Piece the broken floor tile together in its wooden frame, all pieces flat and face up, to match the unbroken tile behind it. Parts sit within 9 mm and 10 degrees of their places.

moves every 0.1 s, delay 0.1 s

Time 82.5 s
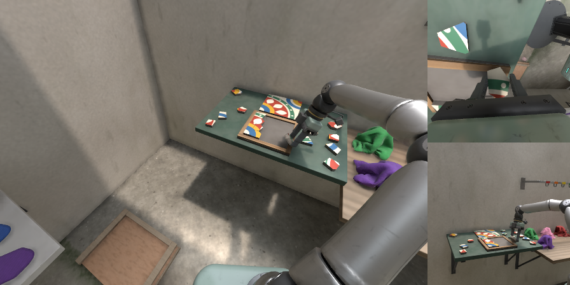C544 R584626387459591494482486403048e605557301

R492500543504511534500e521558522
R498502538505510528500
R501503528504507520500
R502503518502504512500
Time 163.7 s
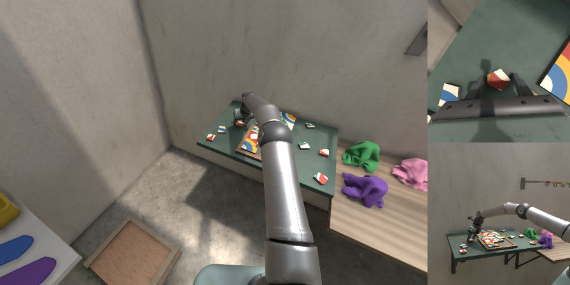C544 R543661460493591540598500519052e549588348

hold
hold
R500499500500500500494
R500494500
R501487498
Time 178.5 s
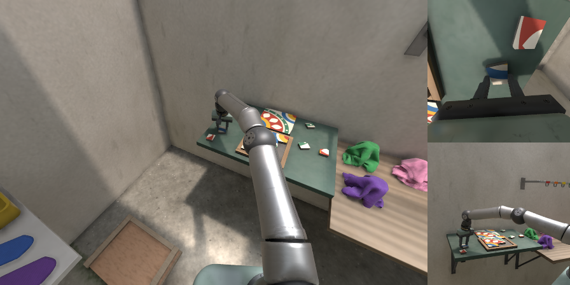C544 R516660448503598521401500516040e539593350

R508481498500507500500
R518479496500515500500
R534481491500527500500
R546487486500537500500
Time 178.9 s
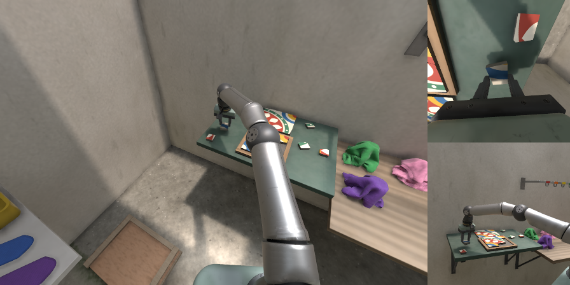C544 R524652446508598519408500539039e543586348

R550493482500542500500e524478492
R548497480500544500500
R546500478500544500500
R544500476499543500500
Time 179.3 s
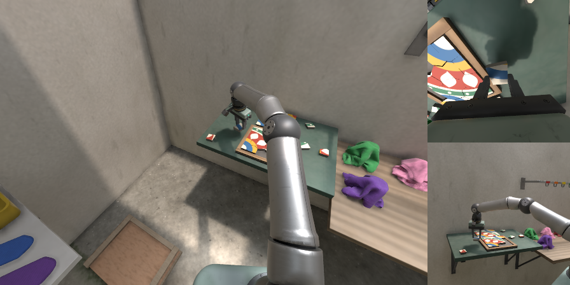C544 R546650438518598511451499587039e553577344

R542500475499543500500
R538499474500544500500
R535499474500544500500
R532499475500544500500
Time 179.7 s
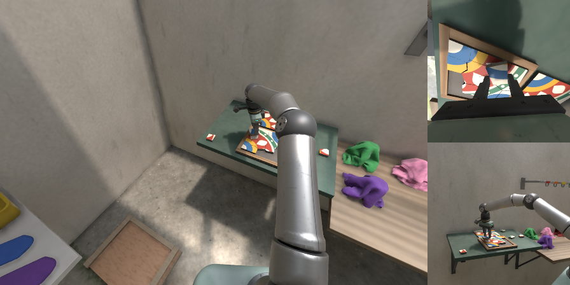C544 R563650427521598497516499599039e559571341

R529500475500544500500
R526500476500543500500
R524500479499543500500
R522500481499544500500e515499495
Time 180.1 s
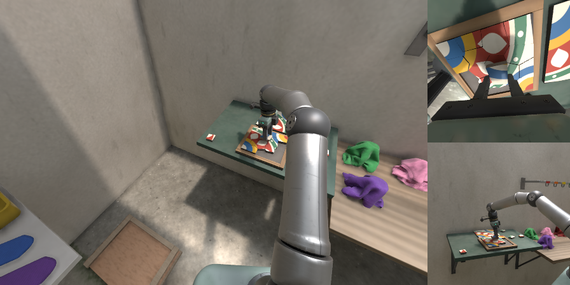C544 R574650417516598486569499573039e562568338

R520500483500544500500
R519500485500543500500
R517500489500543500500
R517500492500543500500
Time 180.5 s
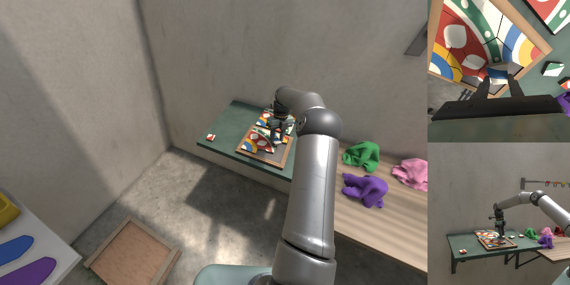C544 R583651410503598479599500514039e568568336

R516501495500538500500
R512502498500531501500
R509502499500522500500
R507501500501513500500
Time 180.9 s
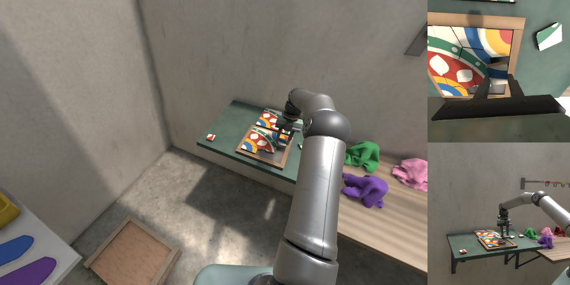C544 R589651408491598481591500458039e573569335

R503500500501506500500
R501500500500502500500
hold
hold
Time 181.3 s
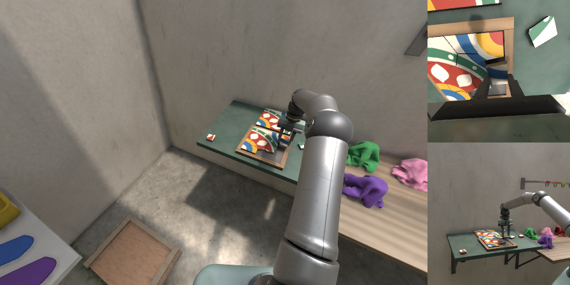C544 R590651408490598482588500453039e574569335

R499503501
R499508501500499500500
R499509501
R499508501
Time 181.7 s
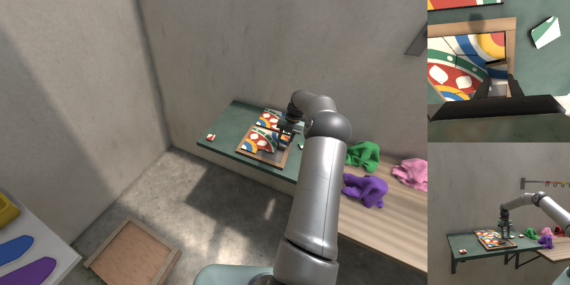C544 R590654409490598482589500454039e574570335

R499506501
R499505502
R499504502
R500504502
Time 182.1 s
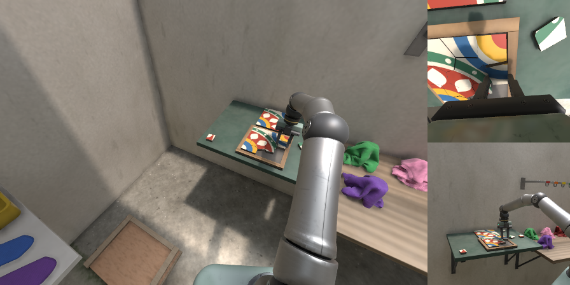C544 R589657409490598482589500454039e574572336

R500502501
R500501500500500500510
R500501499500500500506
hold
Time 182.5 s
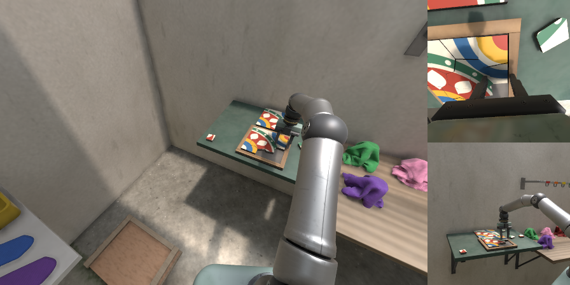C544 R590657409490598482589500454046e574572337

R500500500
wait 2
R500497500
R502494500500499499513
R510490501502495499500
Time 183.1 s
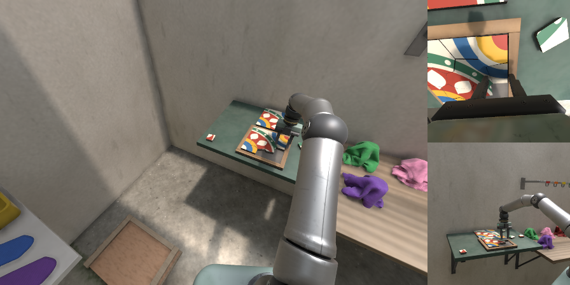C544 R590657409490598482589500454045e574572337

R521488502505490500500
R539490504508482499500
R552495507510476498500
R552502506509476498500
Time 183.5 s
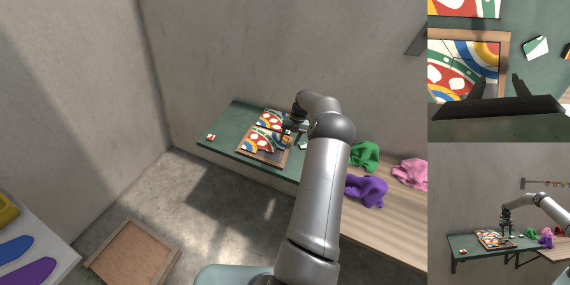C544 R602652411495599489596502474058e580571334

R545507505508479498500
R531511504506485497500
R520512503504491498500
R509507501502496499500
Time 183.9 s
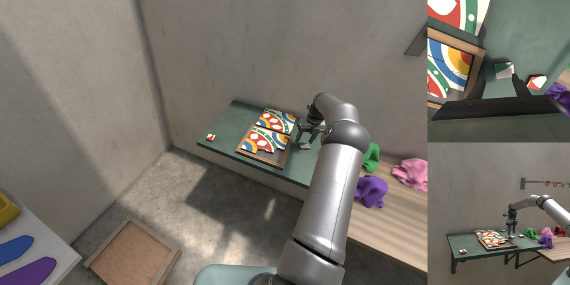C544 R619655413500600498600500500058e586575332

hold
hold
R499500500500500500500
hold
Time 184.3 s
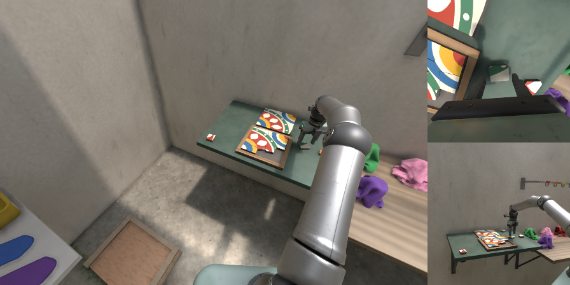C544 R621657413500600500600500504058e587576332

hold
R501505500
R501510500
R501511500
R500509500
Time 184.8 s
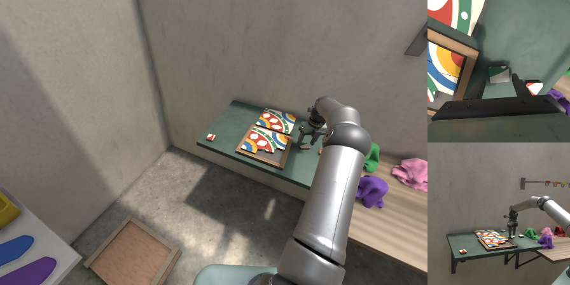C544 R621660413500600500600500504058e588577332

R500506500
R500503500500500500483
hold
hold
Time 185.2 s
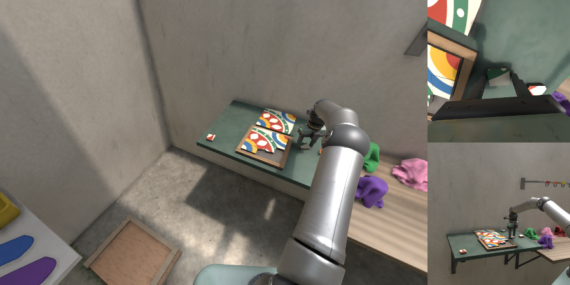C544 R621662413500600500600500504047e588578333

hold
R500499500
R500493500
R499486499500498500500
R492480497500493500500
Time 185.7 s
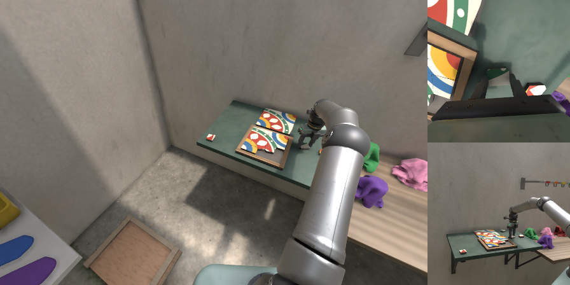C544 R621660413500600500600500504047e588576332

R483476493500486500500
R470481488500475500500
R459489483499466500500e493466481
R453495481499461500500
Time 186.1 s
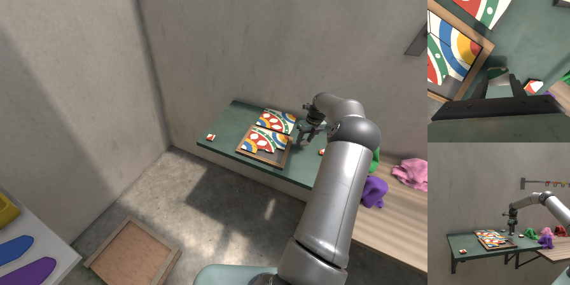C544 R611652409500600500594500533047e585563326

R452498481500460500500
R457501484500465500500
R465502486499471501500
R476502490499480501500
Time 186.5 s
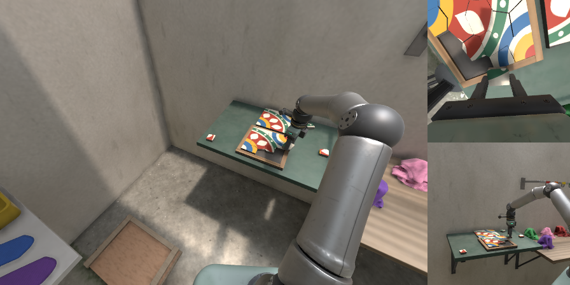C544 R593651402501600500566499575047e582554320

R485502494500488500500
R493501498500494500500
hold
R500500500
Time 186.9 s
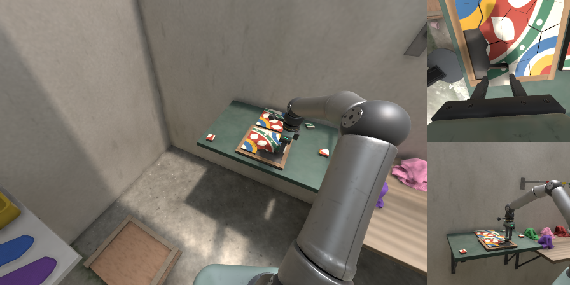C544 R586652399500600500548500588047e580552319

hold
hold
R500504500501500501500
R500508500501500502500
R500509500
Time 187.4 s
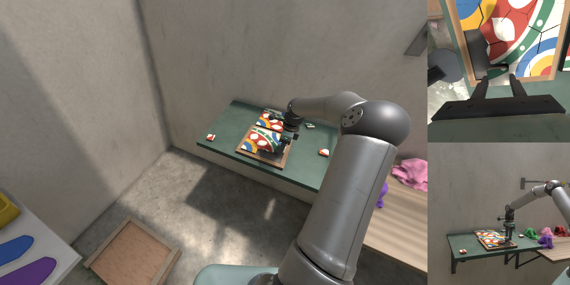C544 R586653399499600500548500588047e581553319

R500508500
R500506501
R499504502
R499504502
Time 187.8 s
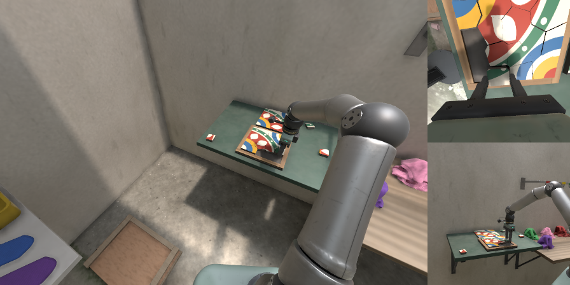C544 R586656399498600501548500588047e582554320

R499504502
R500503501
R500501500500499500510
R500500500500500500506
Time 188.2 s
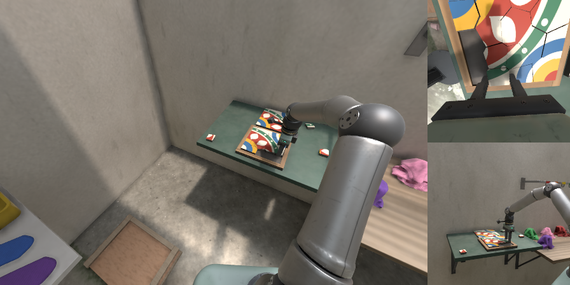C544 R585658400499600500548500588047e582555320

hold
hold
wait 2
R500497500
R502494500500501500500
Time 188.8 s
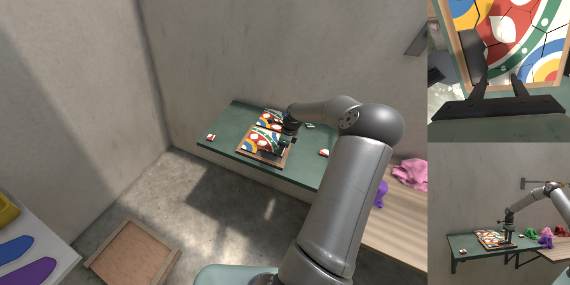C544 R585658400499600500548500588053e582555320

R510490500500507500500
R521488500500515500500
R537491501500528500500
R550495501499538500500
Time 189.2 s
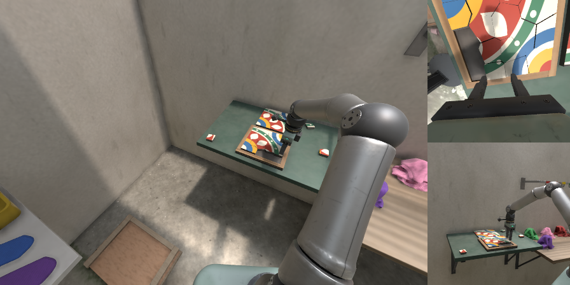C544 R592653400499600501562500578053e583554319

R557499501499543500500
R559500501500545500500
R559500501500545500500
R558501501500544499500
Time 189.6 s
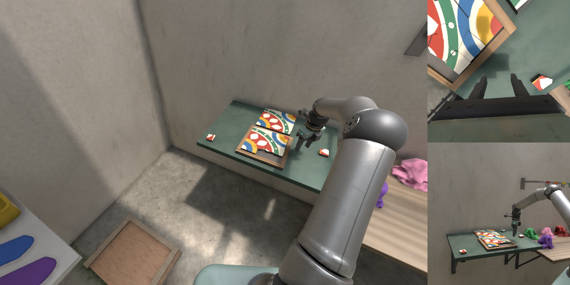C544 R618652401499600501597501522053e589562322

R551504501500538499500
R542506501500532500500
R530509501500523500500
R518511501500514499500
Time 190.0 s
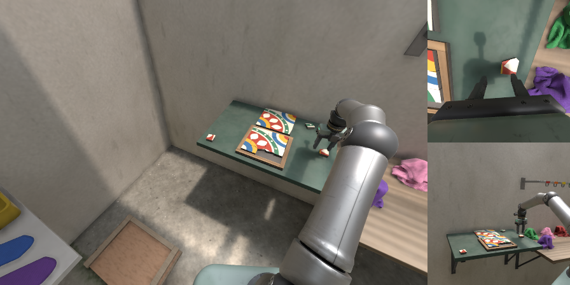C544 R637654401499600501596501472053e593571325

R508508500500506499500
R502503500500501500500
hold
R500500500500500500500
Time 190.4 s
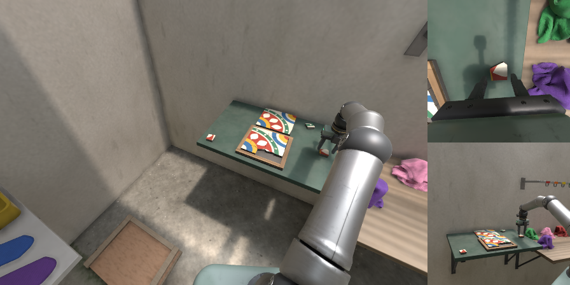C544 R642657401500600500591500460053e595576327

R500500500
R501504501
R501509502500501500500
R501510501
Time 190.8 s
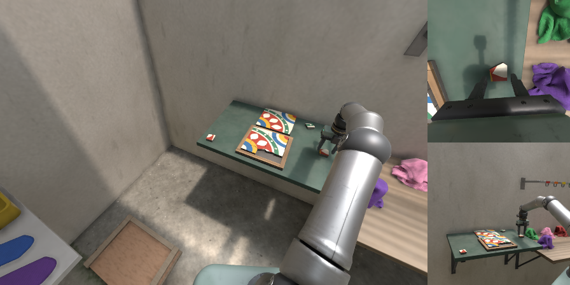C544 R642659402500600500591500459053e595577327

R500508501
R500506500
R500503500500500500482
hold
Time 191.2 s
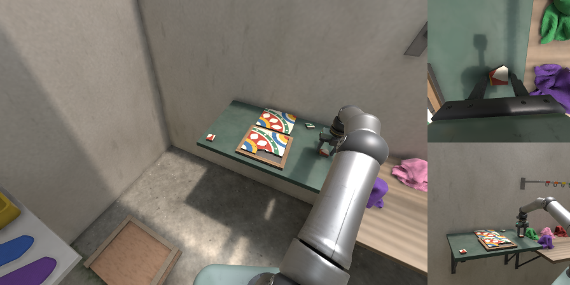C544 R642662402500600500591500459049e596578328

hold
hold
R500499500
R500494500
R498487500
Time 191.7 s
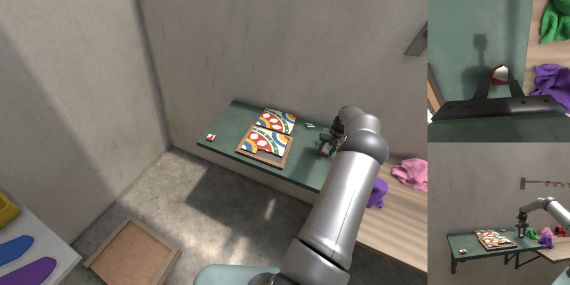C544 R642661402500600500591500459040e596578328

R491481500
R480477499
R463481498e483468492
R450488498499501500500e477467492
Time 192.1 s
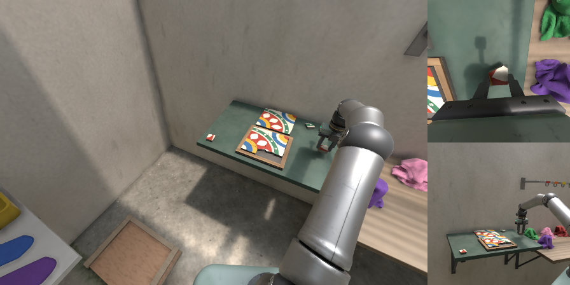C544 R633652401500600501591500459040e591568325

R444494498
R443498497
R443500497
R442500497500501500500
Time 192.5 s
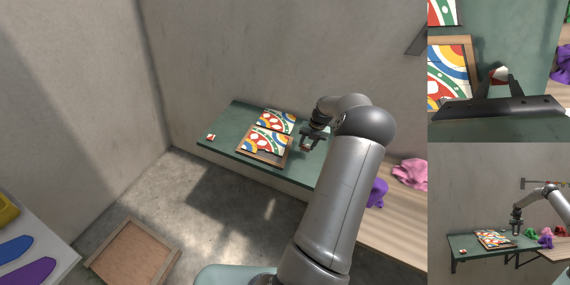C544 R611651400500600500591500458040e582557323

R442499497
R443499497
R443500498
R444501498500501501500
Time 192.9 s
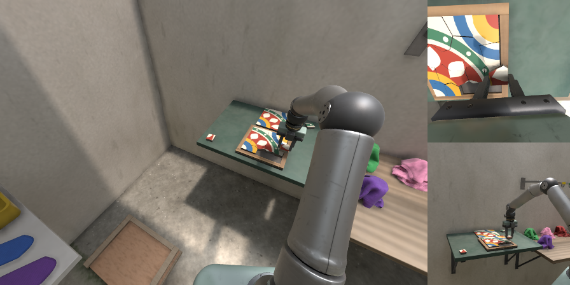C544 R582651399500600500590500457040e566548321

R450501497
R459501498
R471502499
R482502499
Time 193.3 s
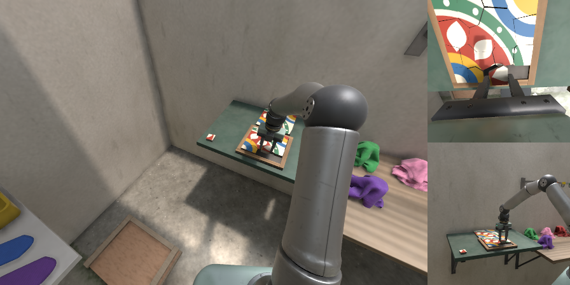C544 R565651398500600500590500456040e559545321

R492501499
hold
hold
hold
R500504500
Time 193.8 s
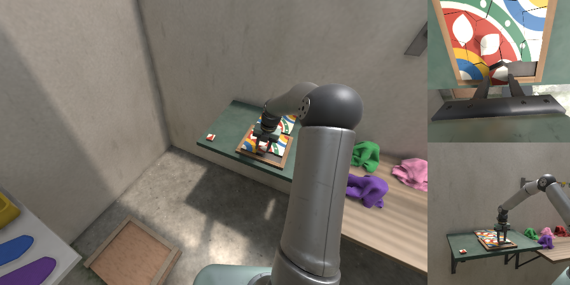C544 R561652397500600500590500456040e557545321

R501508501500500499500
R501509501
R500507501
R500506502
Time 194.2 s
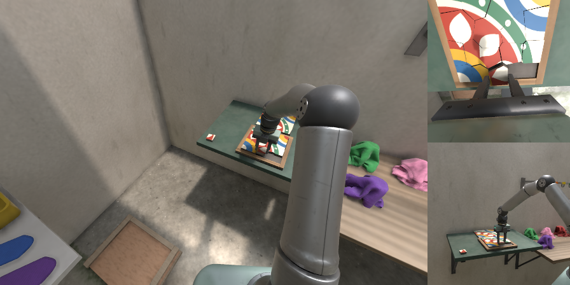C544 R562655398501600500590499456040e557546322

R500505503
R500505502
R500504501
R500503500
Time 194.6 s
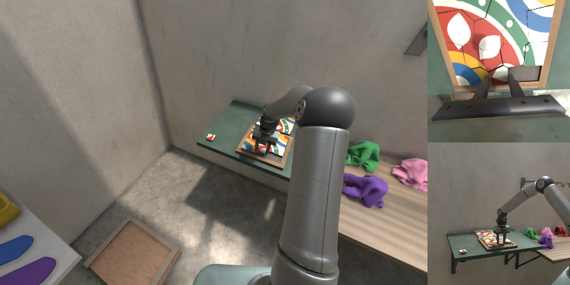C544 R562657399501600500590500456040e557548324

R500501500500501500510
R500500499500501500506
hold
R500500500
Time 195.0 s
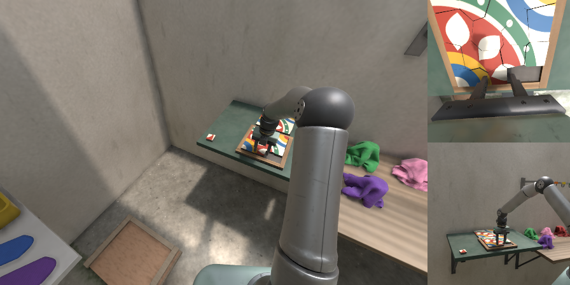C544 R562658398501600500590500456046e557548324

hold
hold
R500498500
R498494501500500500503
R491490504500499500500
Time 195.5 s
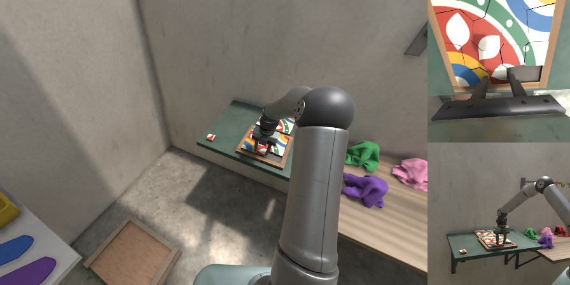C544 R561656399501600500590500455049e557547323

R481489509e496500501
R467491517500499500500e489505507
R455494522500499500500
R447498525500498500500
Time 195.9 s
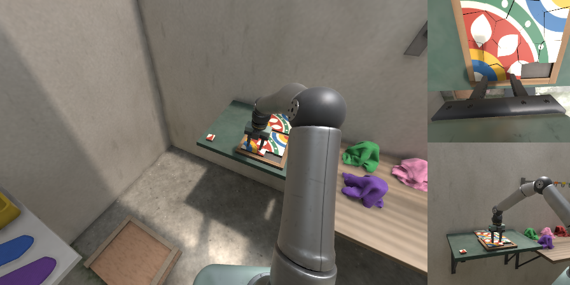C544 R547653405500600500590500457049e551550326

R447499526
R447500526500499500500
R446501526500498501500
R447501526
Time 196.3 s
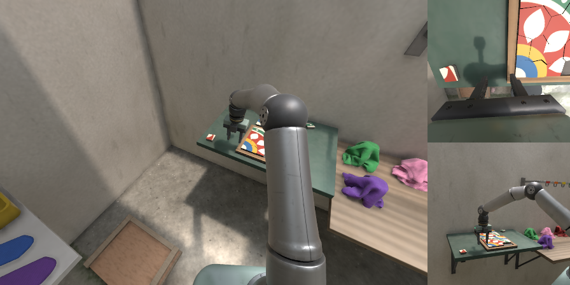C544 R524652417500600500591500459049e539559335

R448501525501499500500
R454504522501499500500
R462507518500499500500
R474510513500499500500
